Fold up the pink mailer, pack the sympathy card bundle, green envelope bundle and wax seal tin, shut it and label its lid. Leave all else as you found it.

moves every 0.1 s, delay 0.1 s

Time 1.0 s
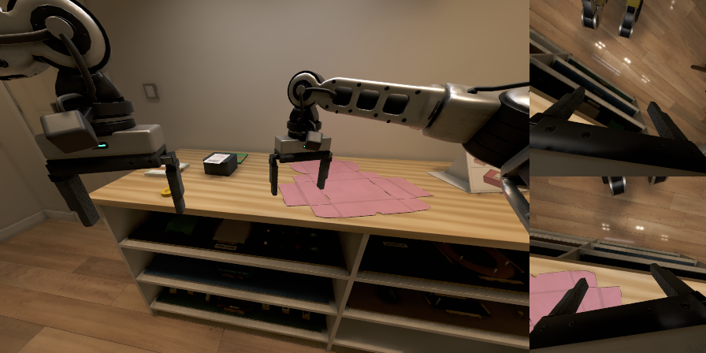C525 R520554343500600500403500476110e581510306 L451543304500600500403500476110e397500259 E486526

hold
E509509
E528530
E549551
E555558
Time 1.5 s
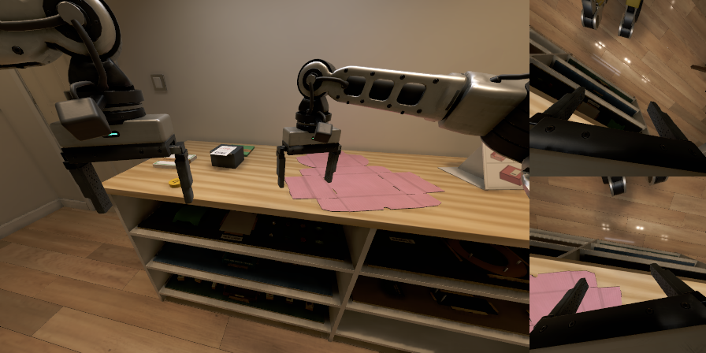C531 R530552341500600500401500485110e588508299 L459540309500600500401500485110e400498269 E492531

E542544
hold
hold
hold
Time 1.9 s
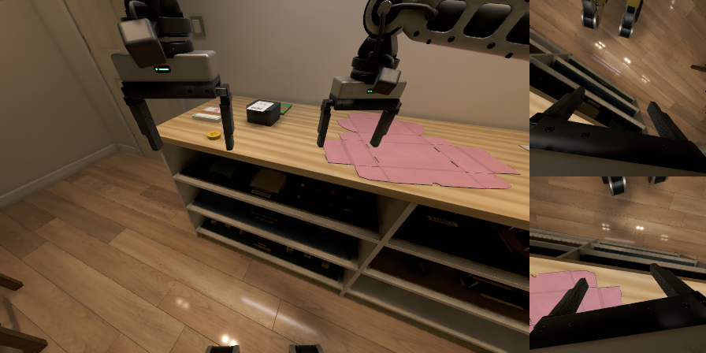C539 R546548337500600500400500499110e597505287 L470537315500600500400500499110e407495284 E500540

hold
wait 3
R500496500e500496500 L500496500e500496500
R500488500e500488500 L500488500e500488500
R500480500e500481500 L500480500e500481500
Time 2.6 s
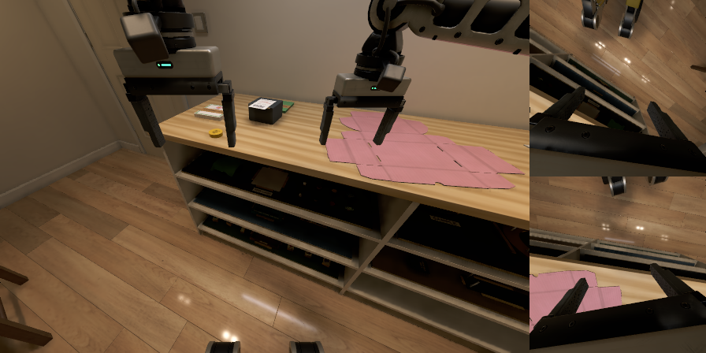C540 R547548337500600500400500500110e597505287 L471537315500600500400500500110e407495284 E500540

R500475500e499477500 L500475500e501477500
R500474500e499477500 L500474500e501477500
R500477500e499478500 L500477500e500478500
R500479500e500479500 L500479500e500479500
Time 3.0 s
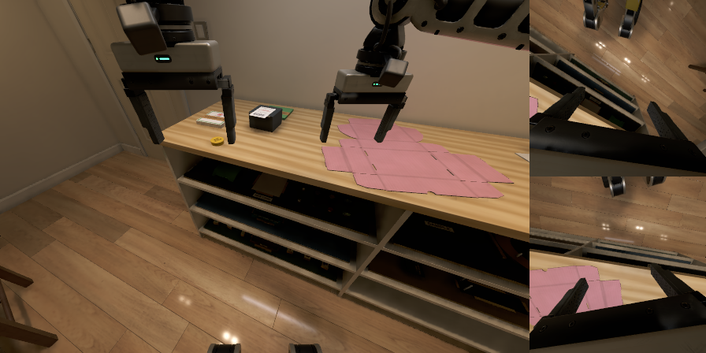C540 R547547337500600500400500500110e597504287 L471535316500600500400500500110e407494284 E500540

R500480500e500479500 L500480500e500479500
R500484500e501481500 L500484500e499481500
Re501488500 Le499488500
R500499500 L500499500
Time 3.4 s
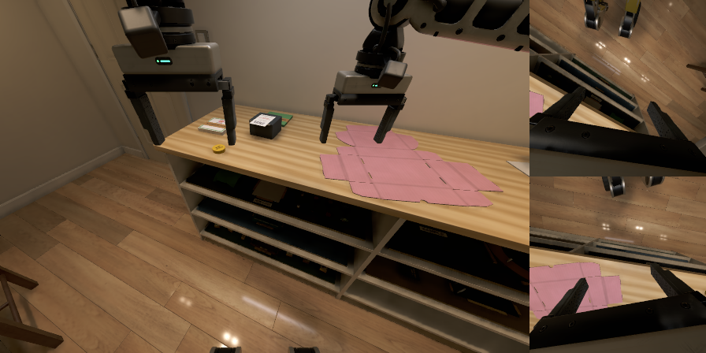C540 R547548337500600500400500500110e597505287 L471536316500600500400500500110e407495284 E500540

hold
hold
L500499500
R500500500500502500460 L499500500500498500460
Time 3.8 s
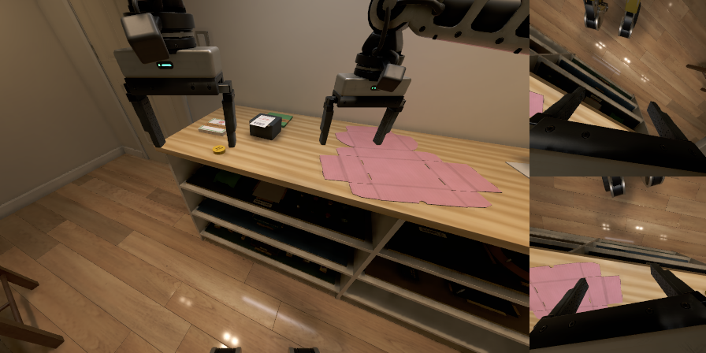C540 R547548337500600500400500500110e597504287 L471537315500600500400500500110e407495284 E500540

R500501497501513501460 L497502501501487499460
R500502494503526502460 L495505501502474498460
R501503493503534503460 L494507501503467497460
R501503493503535504460 L493508501503465497460
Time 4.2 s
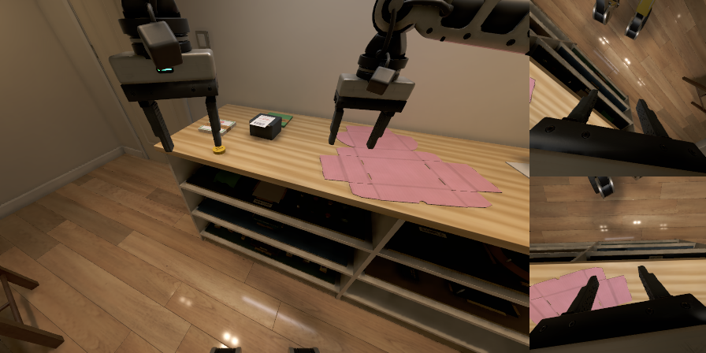C540 R547549335498600503405497532070e600504285 L469539316502600503405503468039e404495282 E500540

R501503493503535503460 L493507502503465497461e490496490
R501503493503535503460 L493507502503465497500e491495489
R501503493503535503460 L493507501504465497500e492496490
R501503493503535503468 L493508501503465497500e493498491
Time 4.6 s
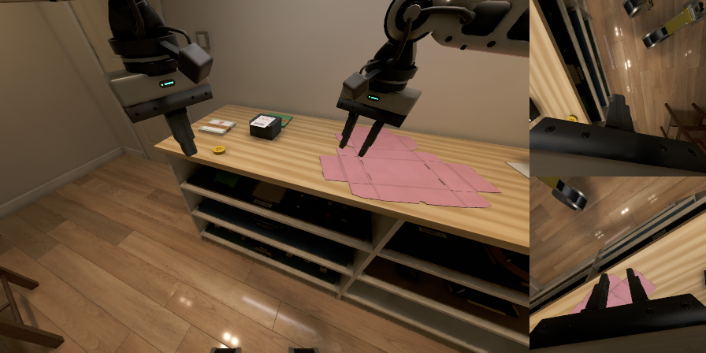C540 R547551332497600509429491570021e603504282 L466542316503600508429508430000e401494279 E500540

R500502493503535503500 L494507501503465497500e495496492
R500503493503535503500 L494507502503465497500
R501503493503535503500e504494493 L493507501503465497500
R501503493503536504500e503494493 L493507501503465496500
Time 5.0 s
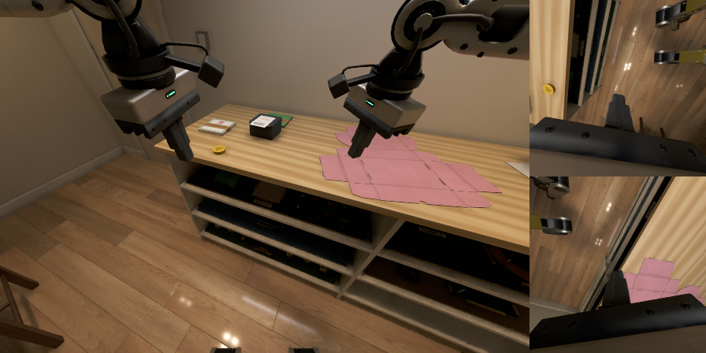C540 R547552329498599515474485595000e606503278 L464545317502599515474515405000e399492276 E500540

R501502493502535505500e502495494 L493507501502465496500
R501503493501535505500 L493507502501465495500
R501503494500535506500 L493507502500465494500
R500503493500535506500 L494507501500466493500
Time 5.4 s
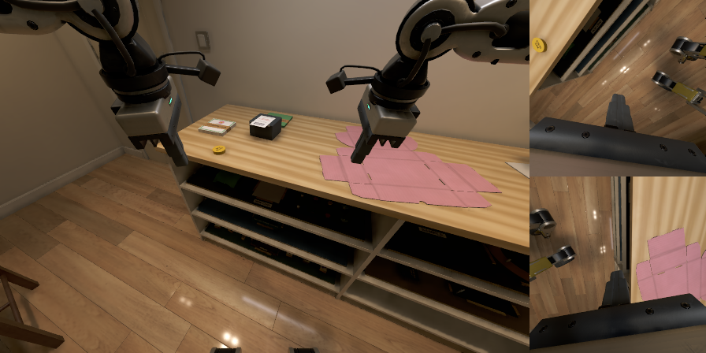C540 R548553326500598518526483595000e607500276 L461548318500598518526517405000e398491273 E500540

R501503493500535506500 L494507501500466494500e498497495
R501503493500534506500 L493507501500465494500e499496495
R501503493500534507500 L493507502500465494500e498498495
R500503493500535507500 L493508502500465494500e498499496
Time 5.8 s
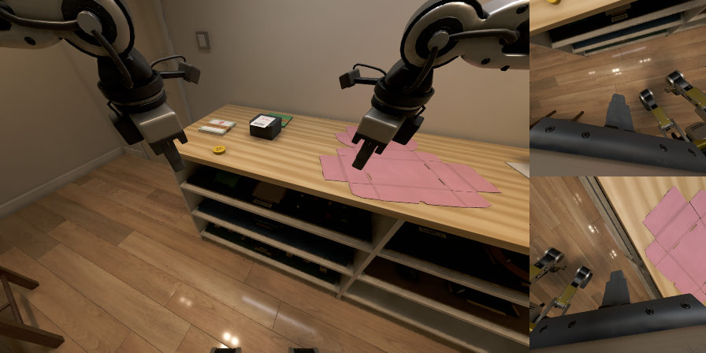C540 R548555323500598518575488565000e608500274 L457552318500598518575511435000e396491271 E500540

R501503493500535506500 L493507501500466494500e498499496
R501503493500535506500 L494507501500466494500e498499496
R500503493500534506500e501495495 L494507501500465494500e498499497
R500503494500533506500e500495495 L494507502500467494500e499498497
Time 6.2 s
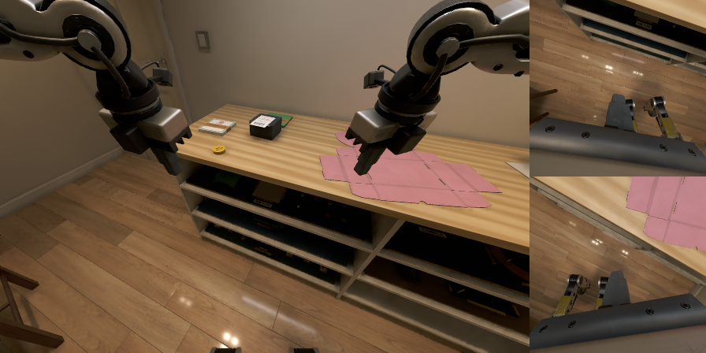C540 R548556320500598518598496519000e609499271 L455555319500598517598503481000e395490269 E500540

R500502496500522504500 L495504501500479496500
L498502500500492499500
hold
L500500500500500500500
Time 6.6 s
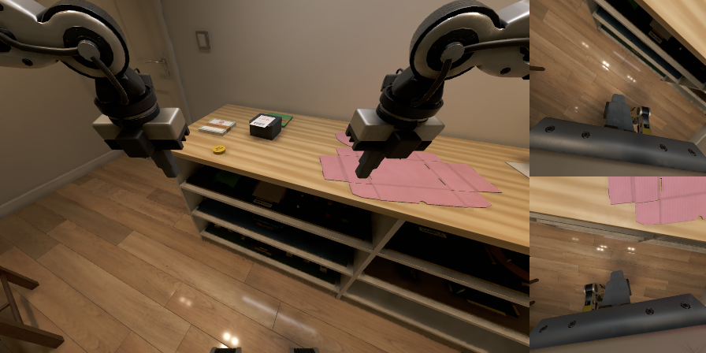C540 R548556319500598518600500500000e609498271 L453556319500598518600500500000e395490269 E500540

L500500500
B500500493
B500500481
R501500500 B500500466
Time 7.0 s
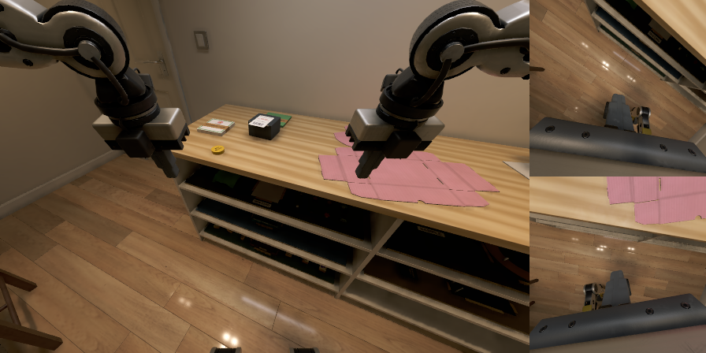C540 R548556319500598518600500500000e609498271 L454556319500598517600500500000e395490269 E500540

L501500500 B500500453
R501500499 B500500441
R501500499500501500500 L501500501 B500500433
B500500428
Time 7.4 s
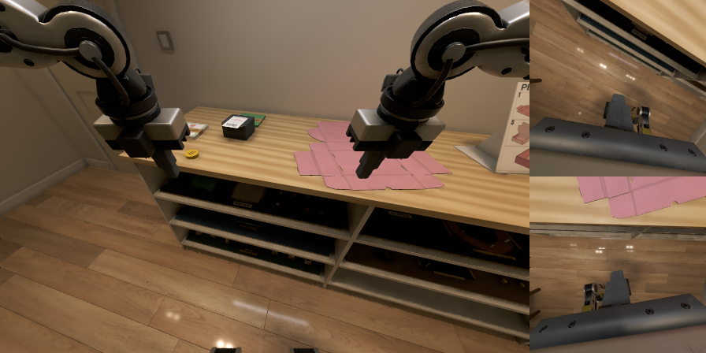C540 R549556319500598518600500500000e608498273 L454556319500598517600500500000e394490266 E500540

B500500426
B500500428
B500500433
R500500500 B500500440
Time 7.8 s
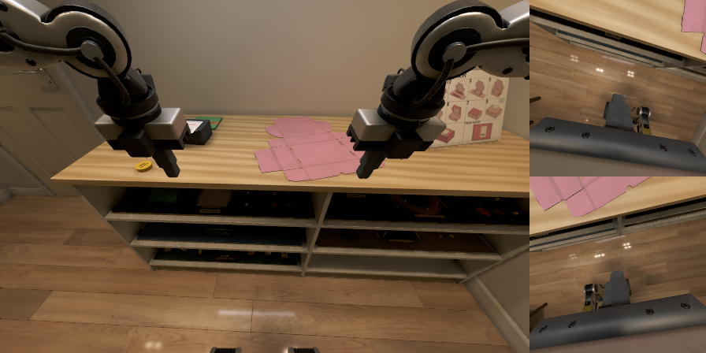C540 R549556319500598518600500499000e608498273 L454556319500598517600500500000e394490266 E500540

B500500450
B500500462
R499500500 B500500477
L499500499 B501500491
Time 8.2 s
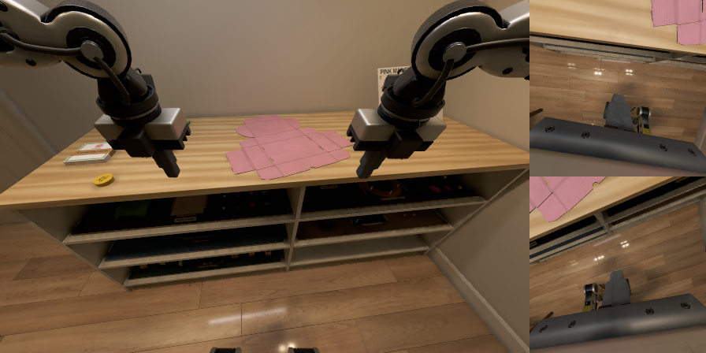C540 R549556319500598518600500499000e609498271 L454556319500598517600500500000e395490268 E500540

R498500501 B507500499
R499500501 L499500500 B519500500
R500501502499499500500 B532500498
R501501502 B544500497
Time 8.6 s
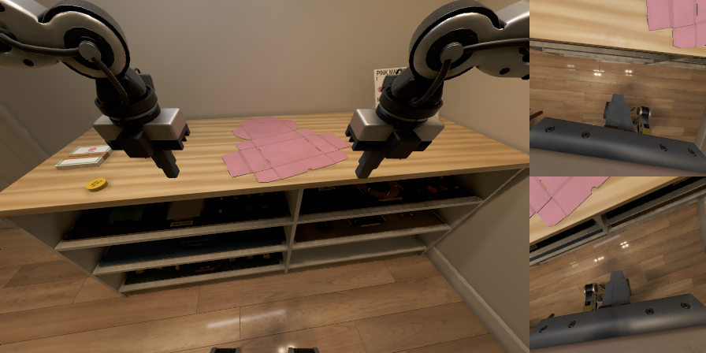C540 R548556319500598518600500500000e609498270 L454556319500598518600500500000e395490267 E500540

B553500497
B559500497
B563500496
B565499496
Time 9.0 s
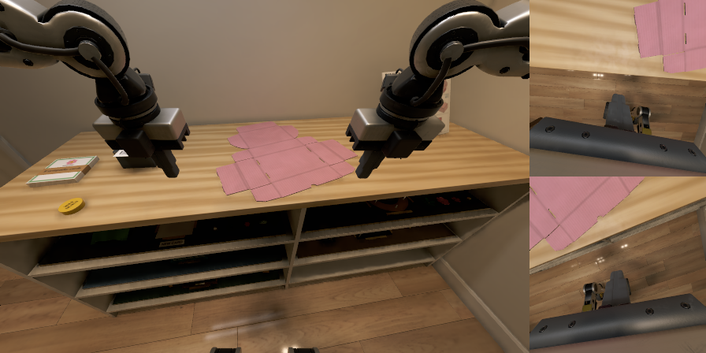C540 R549556319500599517600500500000e609498271 L454556319500598518600500500000e395490269 E500540

B564499496
B559500496
B553500496
B544500497
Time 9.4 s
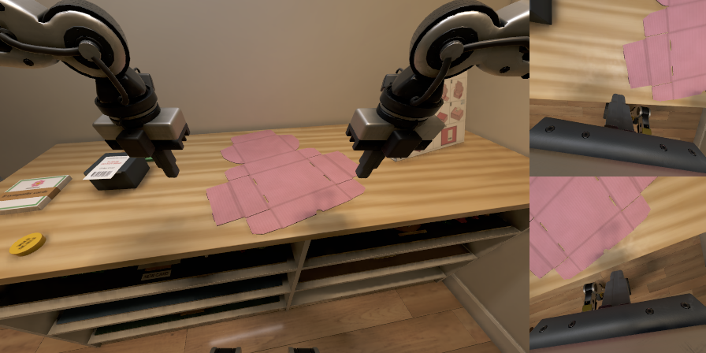C540 R549556319500599517600500500000e609498268 L453556319500598517600500500000e395490265 E500540

B534500498
B522500499
B509500500
hold
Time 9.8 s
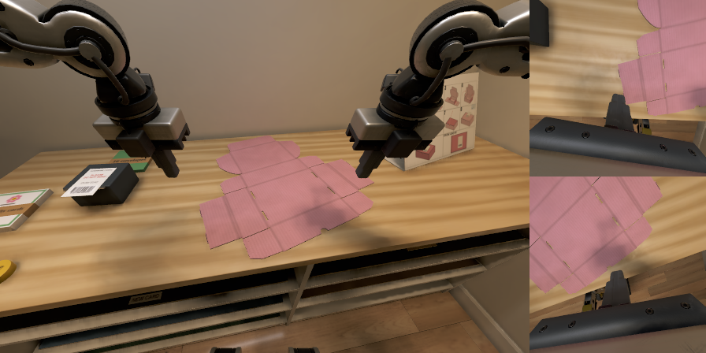C540 R549556319500599517600500500000e609498270 L454556319500599517600500500000e395490268 E500540

hold
hold
hold
hold
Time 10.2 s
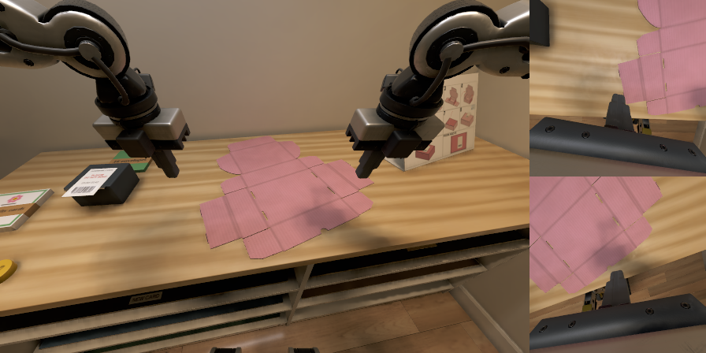C540 R549556319500599517600500500000e609498271 L454556319500598517600500500000e395490269 E500540

hold
R503510521502497500500 L502510508501497500500
R507520542503493501500 L504520515503493501500e505510517
R509525551503491501500 L505525519504491501500
R509524550504491501500 L505524519504491501500
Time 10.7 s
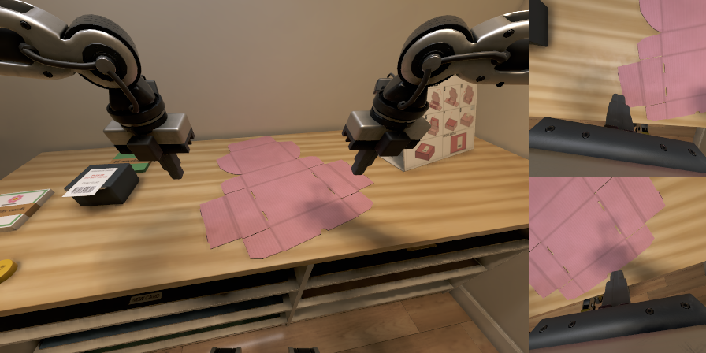C540 R550560328499598519600500505000e608500274 L454560322499598519600500505000e397492272 E500540

R508523550505492501500 L505523518504492501500
R508524551504492501500 L505523518504492501500e509514519
R508524551504491500500 L504523518504492500500e508517518
R508524550505491500500 L504524518504491500500
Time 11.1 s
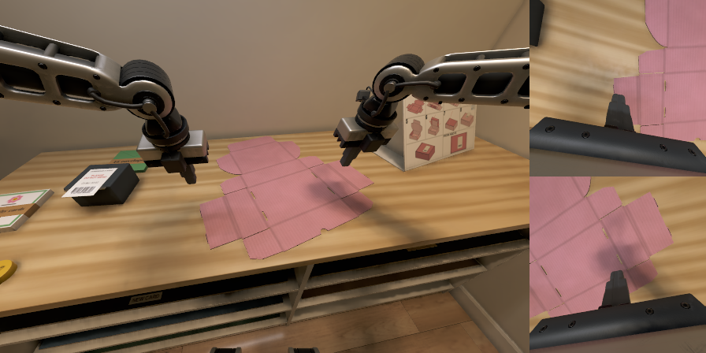C540 R553570349494597524598501517000e604507283 L456571330494597524598502518000e401496280 E500540

R508523550505491501500e482519521 L505523518504492501500
R509524550504492501500e478520522 L505523518504492501500
R508524551504492501500 L504523518504492501500e511518517
R507522549505492501500 L504523517503492500500e509522516
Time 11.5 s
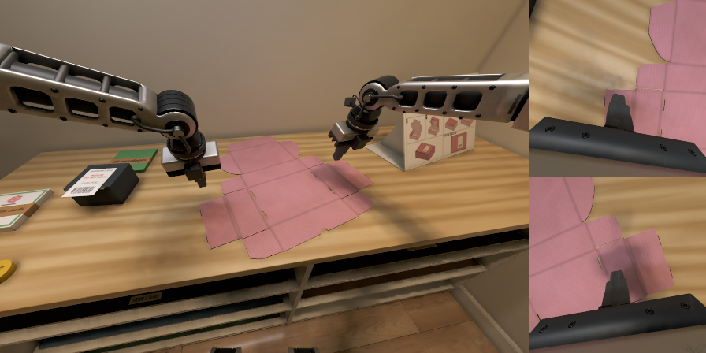C540 R557581370490596528595501530000e596516292 L458581338490595529595501530000e407500288 E500540

R506518539504493501500 L503518513503493500500e509515512
R505513529503495500500 L503512510503495500500
R503510524503496500500 L502510508502496501500
R503510523502496500500 L502511508501496501500
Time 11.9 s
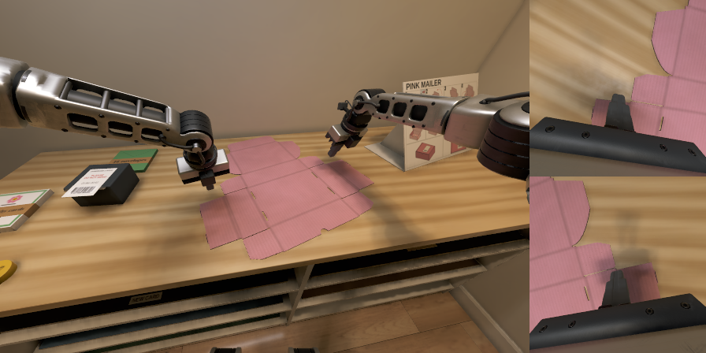C540 R560589387486594531592500539000e583527300 L460589344486594532592500540000e411507293 E500540

R503514517502497500500 L502513506501498500500
R501518507 L500516503
R501518502 L500518500
R500516501 L500516500
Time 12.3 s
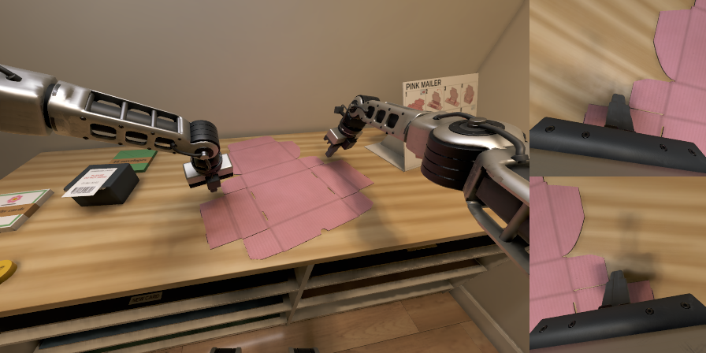C540 R561595394485593533590500543000e572535304 L460595346485593532590500543000e414510296 E500540

R499511501 L500511500e500511503
R500505500 L500505500
hold
hold
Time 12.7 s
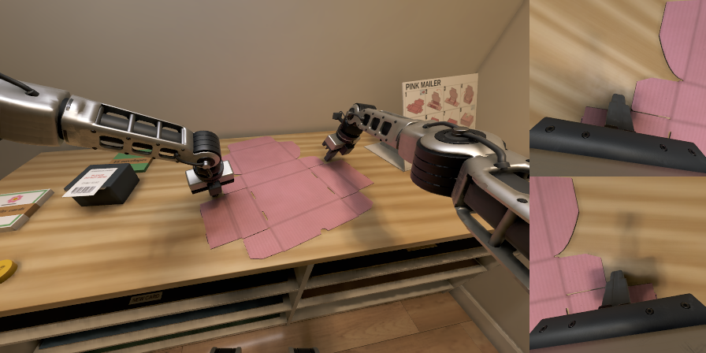C540 R561599394485593533590499543000e570538305 L460599347485593533590500543000e414514297 E500540

R495500497 L507501502
R491499493 L512499504
R492499493 L514499504
R495499493499501500500 L508499502500501500500
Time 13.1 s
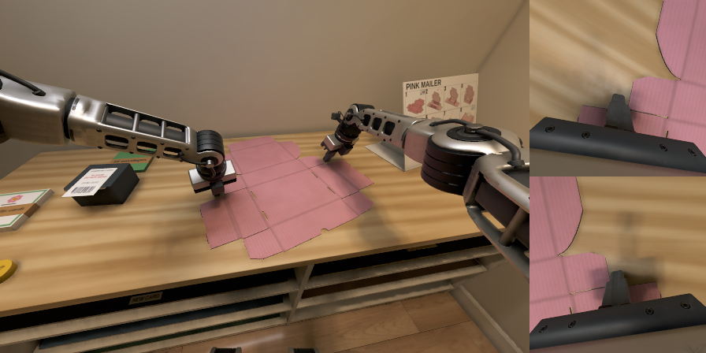C540 R559599393485593533590499543000e574536304 L463598347485593533590500543000e416514298 E500540

R499500488497505499500 L499500504498504499500
R500500480495508499500 L493500507495508497500
R499500476493509498500 L491501509494510497500
R499501474493509498500 L492501509493510497500
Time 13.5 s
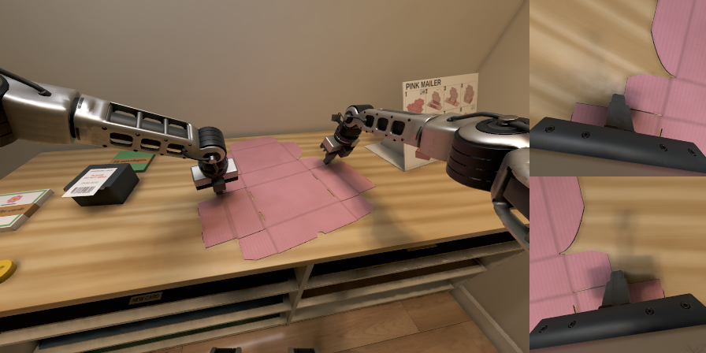C540 R559598388489594531593499537000e581532302 L463598349487595530593500538000e415515298 E500540

R499501474493510499500 L493500509493510497500
R499501473492510499500 L494500509494510497500
R498501473492510499500 L495500509494510498500
R497501473492510499500 L495500508493510498500
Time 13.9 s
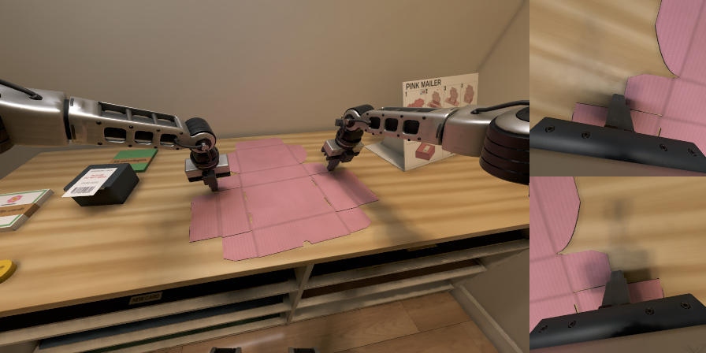C540 R560599375496598521598499521000e587526299 L459599353495598520597500522000e412518297 E500540

R497501473492509500500 L496500508493511498500
R496501472492509500500 L497500508493511498500
R496501471492510500500e506489495 L498500508493510499500
R495501473493509501500 L499501506493509499500
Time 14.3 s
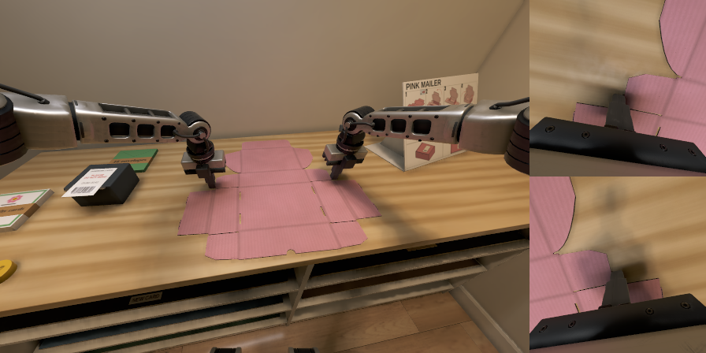C540 R559599365500599513600499509000e590523297 L456599356498599512600501509000e413521298 E500540

R496501483495506501500 L500501504496506499500
R497500493 L502500501499503499500
L502500500
hold
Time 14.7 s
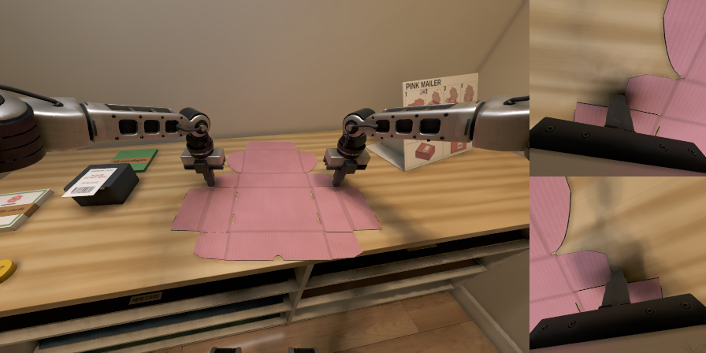C540 R559599358501600506600499500000e592521296 L455599358499600505600501501000e415523299 E500540

hold
R498501501 L504501500
L505501500
L506498500
L505495500500500498500
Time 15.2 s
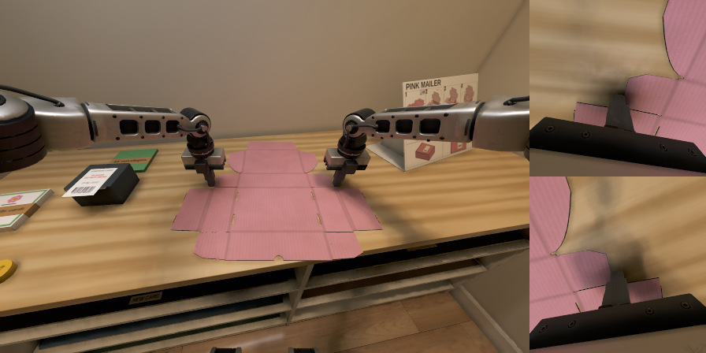C540 R559599358501600506600499500000e592521296 L456599358499600506600501501000e415523300 E500540

L505492500500501491500
L505490499500501484500
L507488499500500480500
L508486500500500480500
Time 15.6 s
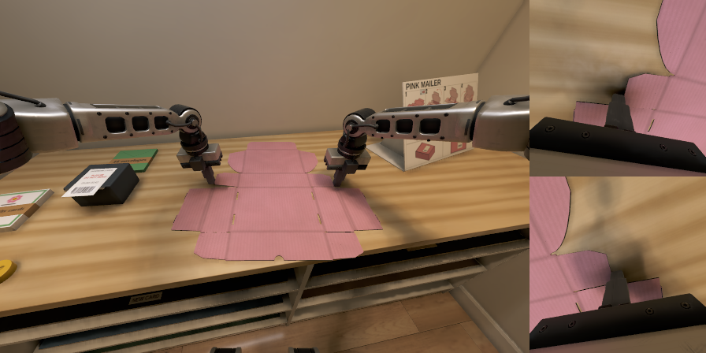C540 R559599358501600506600499499000e592521296 L456596358513599506599487500000e411523298 E500540

L512486500500501480500
L517488500500501482500
L528488500
L540490499500500500500
